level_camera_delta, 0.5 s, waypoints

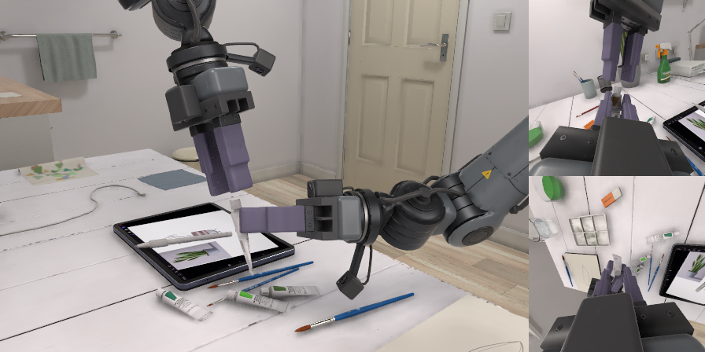R -40 173 548, 25 94 -24, -67 34 66, 26. L -19 217 541, -97 -6 -22, -23 35 91, 20. Base. Camera 363, 0 29 96, 100 0 0

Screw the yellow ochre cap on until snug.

R403485565486449513500 L490525489528483462499 B500500500
